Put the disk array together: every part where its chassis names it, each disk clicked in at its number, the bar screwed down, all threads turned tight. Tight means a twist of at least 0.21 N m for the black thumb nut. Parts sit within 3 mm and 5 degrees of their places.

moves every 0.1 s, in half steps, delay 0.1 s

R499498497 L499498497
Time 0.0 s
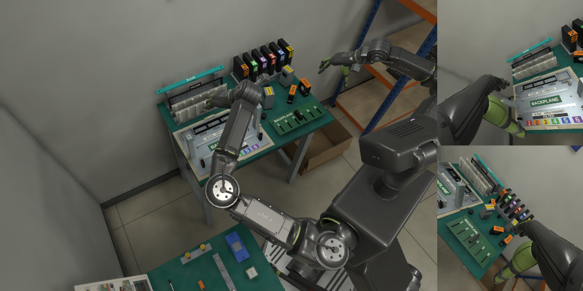C558 R615726469500600500428499570096t515488623i521606624m504606625r487607622l472604602e701704430 L505715418500600501572501431096t515512623i521394624m504394625r487393622l472396602e501688328

R499492497 L499494497
R499480497e500482500 L501482496e502484501
R501464496e500468500 L501464496e502468501
R501450496e498466503 L499450497e502456501
R499446497e497466505 L499448497e502454504
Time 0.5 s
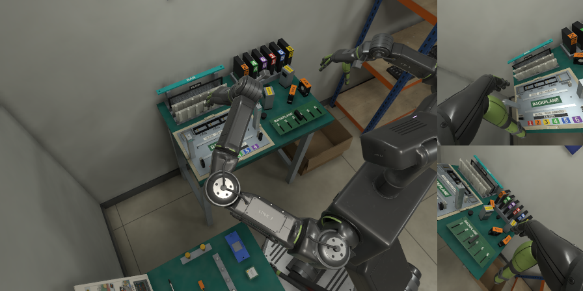C558 R615720469499600500428499570096t515488623i521606624m504606625r487607622l472604602e700699431 L505708417500600501572501431096t515512623i521394624m504394625r487393622l472396602e502682328

R499452497e498458503 L499452497e501456503
R499456497e500454500 L501456496e500456500
R499456497e501454498 L501456496e500458500
R501456496e500458500 L501456496e502458501
R501458496e500460500 L499458497e501460503
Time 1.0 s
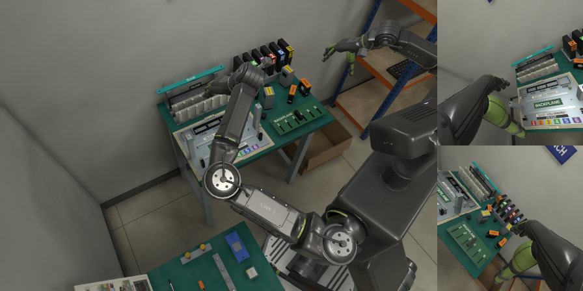C558 R615709469500600500428500570096t515488623i521606624m504606625r487607622l472604602e700690431 L505697417500600501572501431096t515512623i521394624m504394625r487393622l472396602e502672328

R499462497e502456497 L501462498e499462502
R499472497e506454494 L501474498e499468502
Re503474495 L501488496
R501496496
L501498496
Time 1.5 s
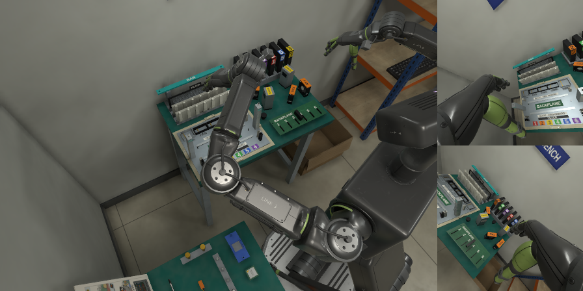C558 R615703469500600500428500570096t515488623i521606624m504606625r487607622l472604602e701679430 L505691418500600500572501431096t515512623i521394624m504394625r487393622l472396602e501664328

hold
hold
hold
Ri499500500m500491500r500498500
Ri497500500m500470494r500475500l501490505
Ri495500500m501448474r501445484l504460505
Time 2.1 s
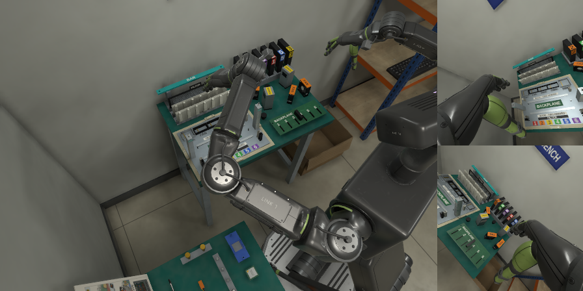C558 R615703469500600500428499570096t515488623i520606624m504593624r487599622l472602604e701680430 L505691418500600501572501431096t515512623i521394624m504394625r487393622l472396602e501664328

Ri495500500m502450454r502442458l507438483
Rm502471458r502464447l506449456
Rr501489464l503477457
Rl500499477
Rm500500498r501500496l500501494
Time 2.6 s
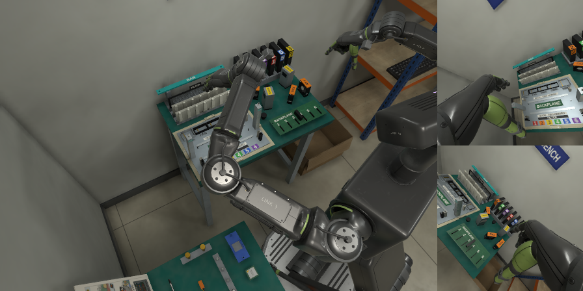C558 R615703469500600500428499570071t515488623i515605624m506543575r489540568l479538564e701680430 L505691418500600501572501431096t515512623i521394624m504394625r487393622l472396602e501664328

Rl501500498
Rl501500498
hold
Rl500500498
hold
Rl500500499
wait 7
R493520496500502500500t500510502i500484502 L499500487500490500500
R485546494500506500500t500512502i500483502 L498502474500476500500
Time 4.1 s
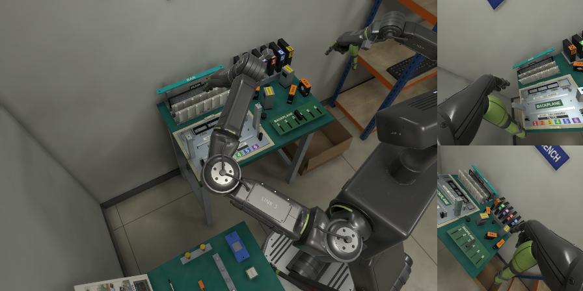C558 R615703469500600500428499570072t515488623i515605624m506544575r491541566l479539560e701680430 L505691418500600501572501431096t515512623i521394624m504394625r487393622l472396602e501664328

R474574492500510500500t500513501i500486501 L496504463500462500500
R468592490502512501500t500510500i500496500 L496504456500454500500
R463606490502514501500t500501500i500500499 L496504452500448500500e505480496
R461612490500516500500t500511500i501485499m500500498r500500498l500501498 L496506449499444502500e512460493
R461614490500516500500t500502500i500498500m500500499r499500500l500500499 L496508449499442502500e520444492
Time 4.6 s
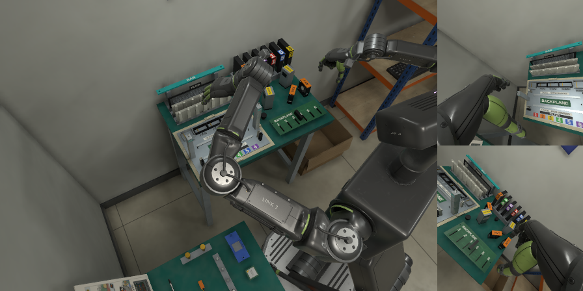C558 R608723468500600500435499576047t515504625i515588625m506544575r491541566l479539560e699683433 L505692409500600501592500460096t515512623i521394624m504394625r487393622l472396602e501661327

R461614490502516501500t500501499 L495506451500442500500e524440492
R461614490503516499500t500499499m500500501r500500501l500500501 L494506448500442500500e527442492
R461614490503514499500 L493506447500444500500e531444497
R463608490500514500500 L493506449498444499500e534448499
R467596492500514500500 L492504451498442499500e537450503
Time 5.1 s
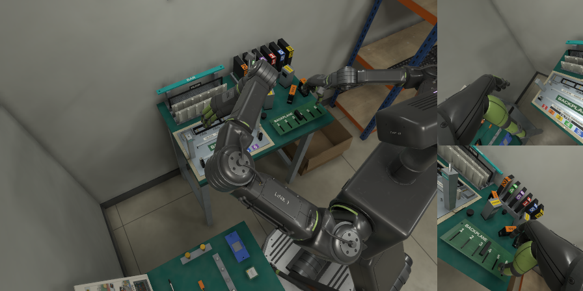C558 R596758466500600500447500585042t515508624i515586625m506544574r490540566l478539560e685708439 L503695395499600501599501517096t515512623i521394624m504394625r487393622l472396602e509643324

R475574495503510499500 L492506451499442502500e539452502
R483552493503506499500 L493506449499444502500e531466504
R492526494502504501500 L493506449500444500500e513488502
L492506451500444500500e499502502
R498496499500500500500 L491506453500442500500e493506500
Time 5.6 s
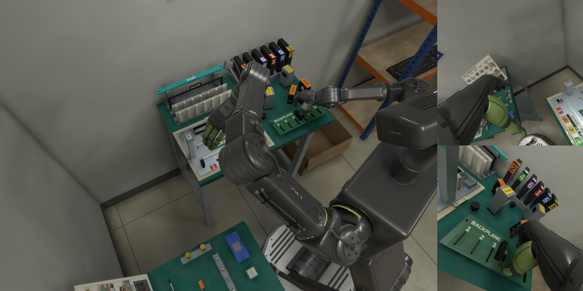C558 R591774465500600501454499589042t515508624i515586625m506544574r490541566l478539560e679718438 L501697382499600500576501565096t515512623i521394624m504394625r487393622l472396602e515636323

L491508453498444499500
L491508453498444499500
L491508453497444501500
L491506453499444502500
L491506453500444500500
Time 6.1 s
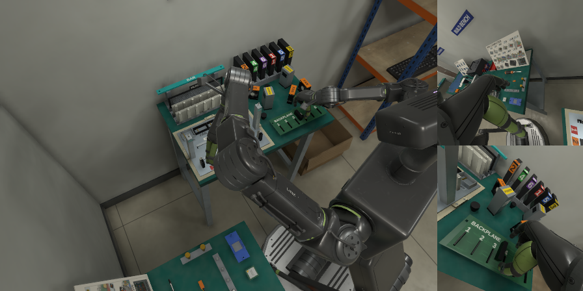C558 R591774465500600500453500588042t515508624i515586625m506544574r490541566l478539560e679717438 L499699371499600499538501593096t515512623i521394624m504394625r487393622l472396602e512638321

L490506454500442500500
L489508456500442500500e489506478
L489508456500444500500e486508474
L490506457500448500500e480514469
L495502472500468500500e483512479
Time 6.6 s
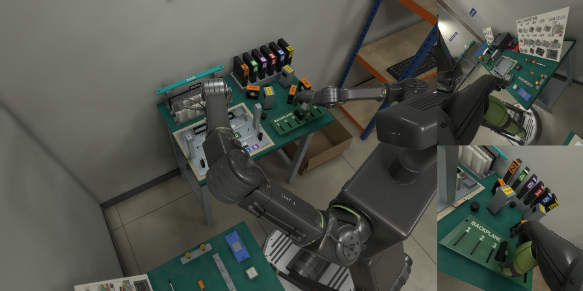C558 R591774465500600500453500588042t515508624i515586625m506544574r490541566l478539560e679717438 L496702359500600499481500598096t515512623i521394624m504394625r487393622l472396602e507641313

hold
hold
L501500498500500500500
hold
hold
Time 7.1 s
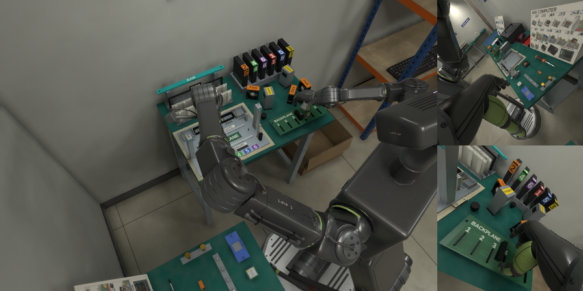C558 R591774465500600500453500588042t515508624i515586625m506544574r490541566l478539560e679717438 L495702357500600499471501596096t515512623i521394624m504394625r487393622l472396602e506641311

R501496496 L500498493
R501494496
hold
hold
hold
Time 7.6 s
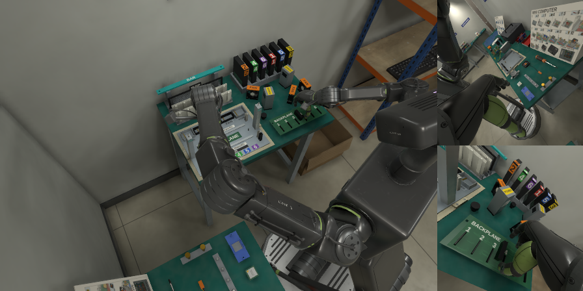C558 R591773464500600500453500588042t515508624i515586625m506544574r490541566l478539560e679717438 L495702356500600499471500596096t515512623i521394624m504394625r487393622l472396602e506641311

L495500479500476500500
L490504462500452500500
L488508453500444500500
L487508455500444500500
L489508456500444500500e481522449
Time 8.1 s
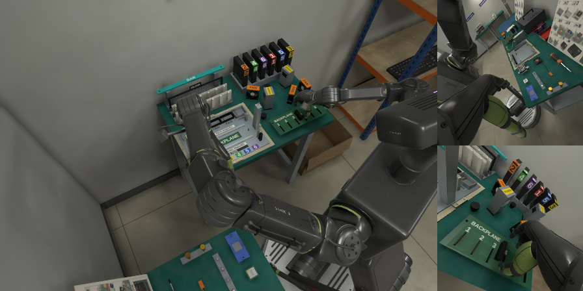C558 R591773464500600500453500588042t515508624i515586625m506544574r490541566l478539560e679717438 L492704348500600499438501578096t515512623i521394624m504394625r487393622l472396602e503643302

L488508458500444500500e482528442
L488508458500444500500e479536438
L486506459499444502500e480542433
L486508459499442502500e485540432
L486508459500442500500e491540431
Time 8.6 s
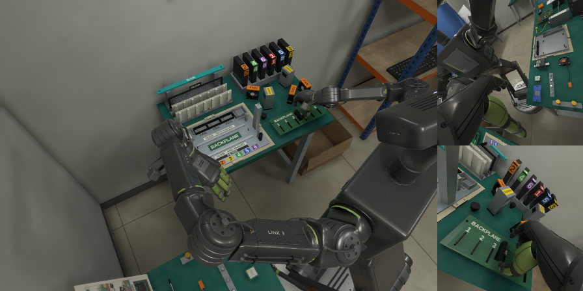C558 R591773464500600500453500588042t515508624i515586625m506544574r490541566l478539560e679717438 L489707338500600500407500536096t515512623i521394624m504394625r487393622l472396602e498653284

L488506458500444500500e497540430
L488506461500444500500e501542431
L487506462500444500500e505544431
L485508461500444500500
L485508461499444502500e515540435
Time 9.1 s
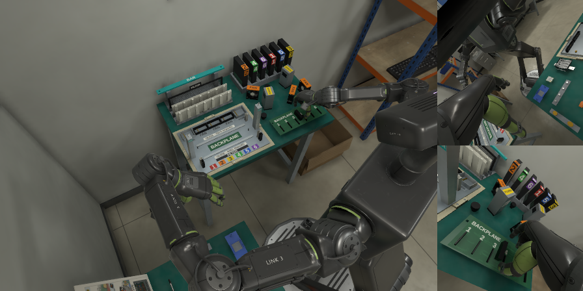C558 R591773464500600500453500588042t515508624i515586625m506544574r490541566l478539560e679717438 L485709328501600500401501489096t515512623i521394624m504394625r487393622l472396602e499662269

L487506462499444502500e518542437
L486506464500444500500e523542438
L486506464500444500500e521550444
L486506464500444500500
L484508463497442501500
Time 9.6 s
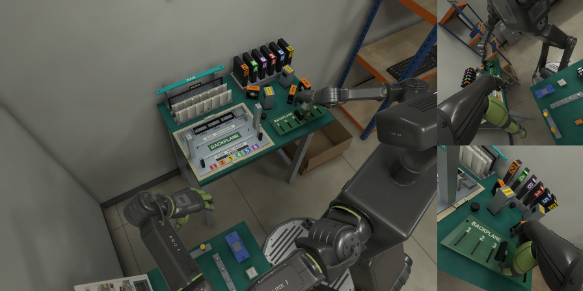C558 R591773464500600500453500588042t515508624i515586625m506544574r490541566l478539560e679717438 L480711317501600500423501436096t515512623i521394624m504394625r487393622l472396602e505676249

L483506464499444502500
L484506467500444500500
L485506468500446500500
L486506471500452500500
L490504476499462502500
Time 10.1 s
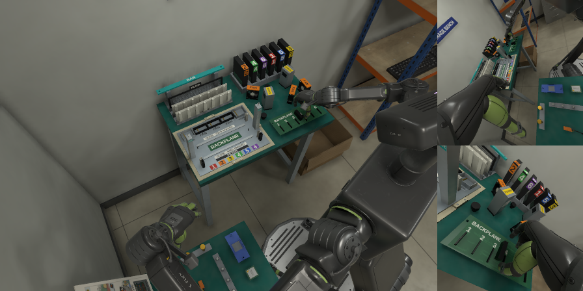C558 R591773464500600500453500588042t515508624i515586625m506544574r490541566l478539560e679717438 L475713309501600500460501408096t515512623i521394624m504394625r487393622l472396602e512686240

L494502484499474502500
L498500492500486500500
hold
hold
hold
hold
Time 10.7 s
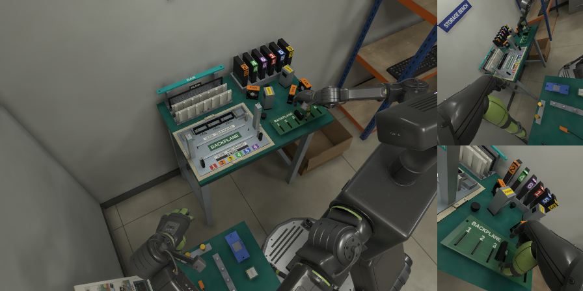C558 R591773464500600500453500588042t515508624i515586625m506544574r490541566l478539560e679717438 L474714306501600500476501403096t515512623i521394624m504394625r487393622l472396602e516691236

hold
R504500501 L503496502
L505496503
hold
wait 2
R502512501
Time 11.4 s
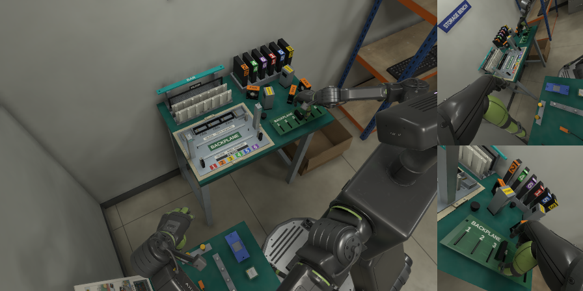C558 R591773464500600500453500588042t515508624i515586625m506544574r490541566l478539560e679717438 L474714307501600500476501403096t515512623i521394624m504394625r487393622l472396602e516690236

R501526503t500506500i500495500
R500532500
R500528500i500495500
R503518499t500504500i500495500
Rt500503500i500495500
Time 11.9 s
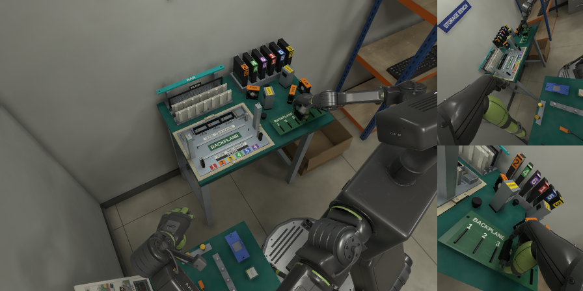C558 R591780465500600500453500588033t515513624i515580625m506544574r490541566l478539560e679720437 L474714307501600500476501403096t515512623i521394624m504394625r487393622l472396602e516690236

Rt500503500i500495500
Rt500499500i500501500
Rt501507499i501492499m500500499r500500499l500500499
Rt501516498i502484497m500500497r500500497l501500497
Rt501522496i502478495
Rm500500497r500500497l501501497
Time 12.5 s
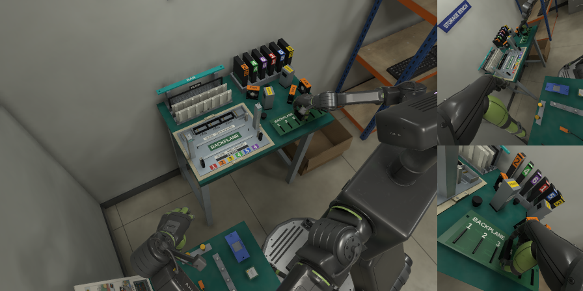C558 R591780465500600500453500588028t515516624i516576625m506544572r490541564l479539558e679720437 L474714307501600500476501403096t515512623i521394624m504394625r487393622l472396602e516690236

R502494501t501522496i502478495m500500497r500500497l501500498
R502478501m500500497r500500497l500500498
R501458498m500500497r500500497l500500498
R501448498
R503444499m500500497r500501497l500501498
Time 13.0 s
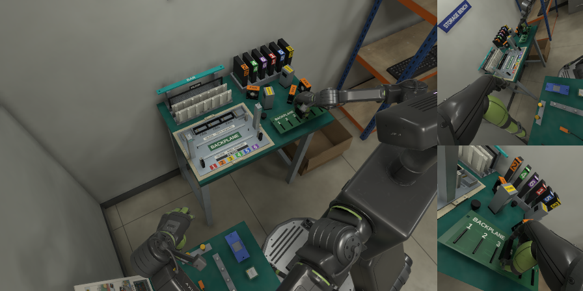C558 R591775465500600501453500588028t515516624i515576625m506544568r490540560l479540554e679718438 L474714307501600500476501403096t515512623i521394624m504394625r487393622l472396602e516690236

R503442499
R501444498m500500497l500501498
R502444501r499501498
R502444501
R503448499m500501499l500501499
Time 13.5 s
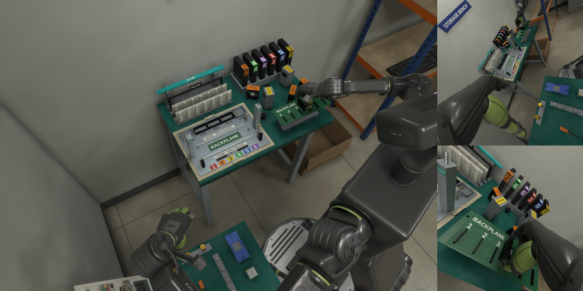C558 R591759465500600501454500589028t515516624i515576625m506544564r490542557l478541552e680712440 L474714307501600500476501403096t515512623i521394624m504394625r487393622l472396602e516690236

R503456499
R503472499
hold
hold
hold
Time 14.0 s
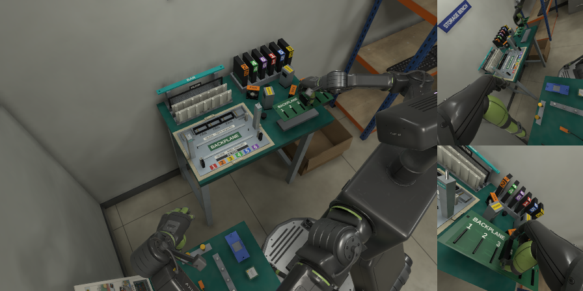C558 R591753465500600500454500589028t515516624i515576625m506545563r490542556l478542551e680710441 L474714307501600500476501403096t515512623i521394624m504394625r487393622l472396602e516690236

B503501499
B512502495
R500498500 B525504490
B537506485
B546508481
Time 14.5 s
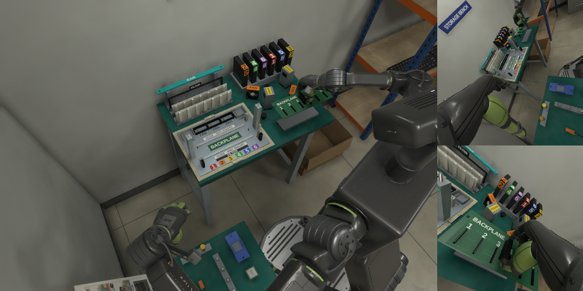C558 R588753470500600501456499590028t515516624i515576625m506545563r490542556l478542551e675710445 L467713315500600501473501404096t515512623i521394624m504394625r487393622l472396602e506690244

B552508478
B554508477
B551508479
B545507481
B537506485
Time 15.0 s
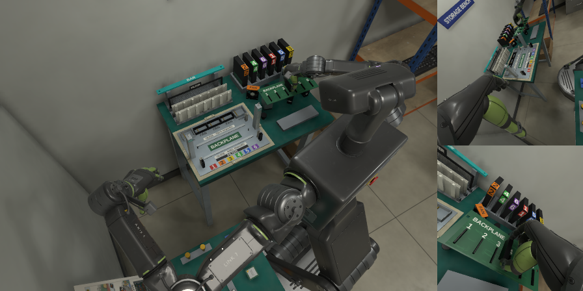C558 R576754488500600500462500593028t515516624i515576625m506545563r490542556l478542551e664710454 L444714342501600500466500406096t515512623i521394624m504394625r487393622l472396602e482690264

B526504489
B512502495
hold
hold
hold
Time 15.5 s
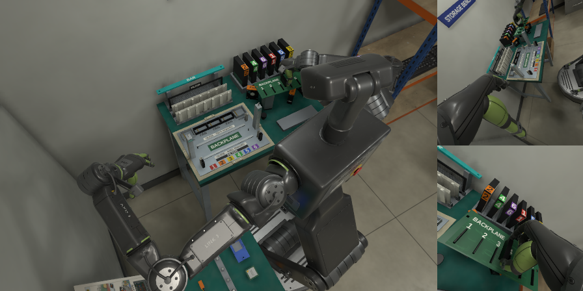C558 R574753493500600501465499594028t515516624i515576625m506545563r490542556l478542551e659709458 L438714350500600501464501407096t515512623i521394624m504394625r487393622l472396602e471691275

hold
hold
hold
hold
hold
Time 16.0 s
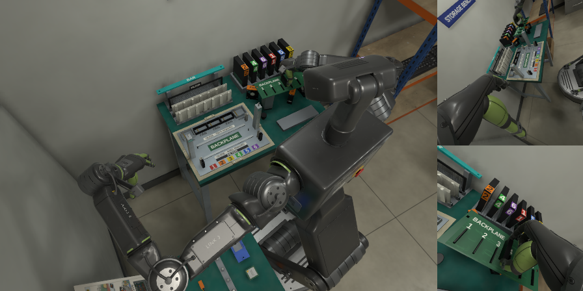C558 R573753494500600500465500594028t515516624i515576625m506545563r490542556l478542551e659710459 L438714351501600500464500407096t515512623i521394624m504394625r487393622l472396602e471690276

hold
R499476494
R490456490
R469444474500498500500
R449442454500496500500
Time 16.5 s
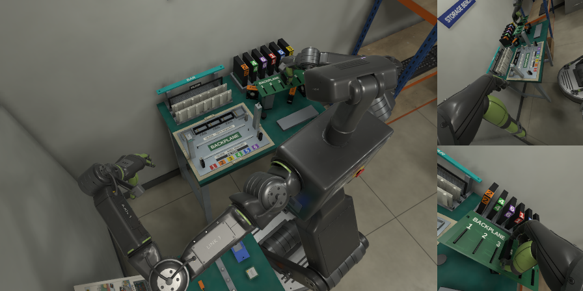C558 R572748492500600501465500594028t515516624i515576625m506545563r490542556l478542551e657710460 L438714351501600500464501407096t515512623i521394624m504394625r487393622l472396602e471690276

R430444436500496500500
R418450428500496500500
R413460425500496500500e383500537
R413466422500494500500e388466537
R413472422500494500500e390448534
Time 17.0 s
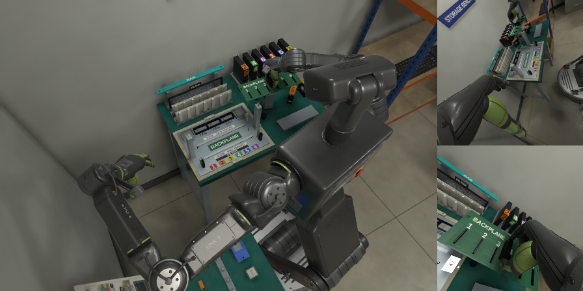C558 R548734472500600501461499592028t515516624i515576625m506545563r490542556l478542551e628712470 L438714351501600500464500407096t515512623i521394624m504394625r487393622l472396602e471690276

R412476419e387438528
R412482419499496502500e382426514
R411486421499494502500e385422502
R411494421500494500500e384420489
R412502419500494500500e386420476 Le499502502
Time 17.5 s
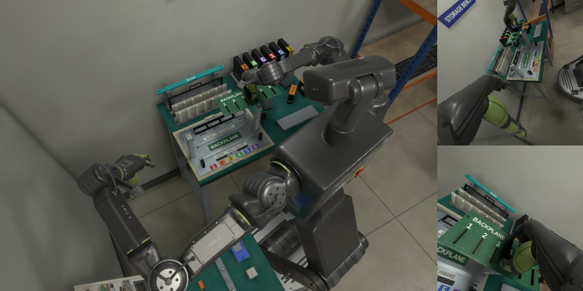C558 R524731451500600501457499590028t515516624i515576625m506545563r490542556l478542551e597693472 L438714351501600500464501407096t515512623i521394624m504394625r487393622l472396602e471690276

R416514421e392434463 Le498502503
R423524428499496502500e404474459
R440540445499496502500e430510465
R461554464
R485562483
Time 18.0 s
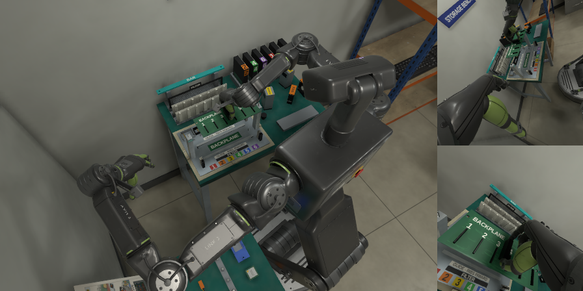C558 R505741434500600501454499589028t515516624i515576625m506545563r490542556l478542551e574687463 L438714351501600500464501407096t515512623i521394624m504394625r487393622l472396602e471691276

R497560493499498502500
R503562499
R503562499
R503562499
R504562498
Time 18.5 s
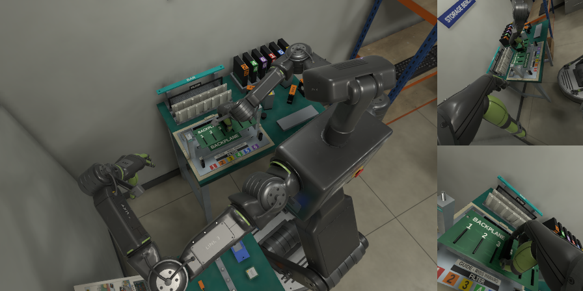C558 R505758434500600501453500588028t515516624i515576625m506545563r490542556l478542551e573697461 L438714351501600500464501407096t515512623i521394624m504394625r487393622l472396602e471691276

R502554497
R503544499
R503524499
hold
hold
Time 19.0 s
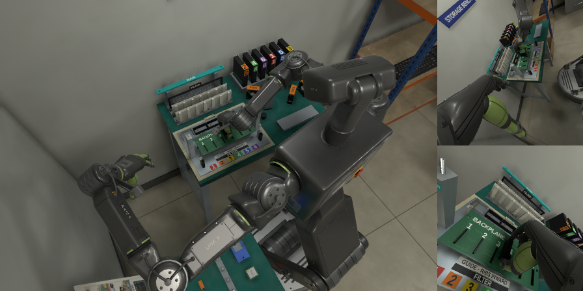C558 R504768434500600501453499588028t515516624i515576625m506545563r490542556l478542551e573702460 L438714351501600500464501407096t515512623i521394624m504394625r487393622l472396602e471691276

hold
hold
hold
R503496502
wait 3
R502512501
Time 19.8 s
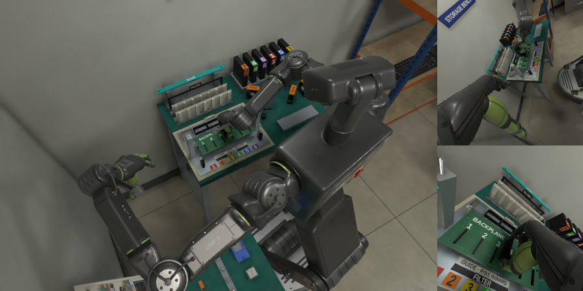C558 R505768434500600501453499588028t515516624i515576625m506545563r490542556l478542551e573702460 L438714351501600500464501407096t515512623i521394624m504394625r487393622l472396602e471691276

R501528503498502499500
R503536502
R502532501
R503520499
R503504499
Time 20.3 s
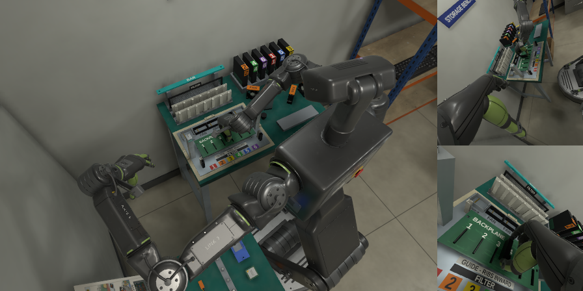C558 R504775434501600500454501589028t515516624i515576625m506545563r490542556l478542551e573705459 L438714351501600500464501407096t515512623i521394624m504394625r487393622l472396602e471691276

hold
hold
R503506499499500502500
R502516501
R503520499
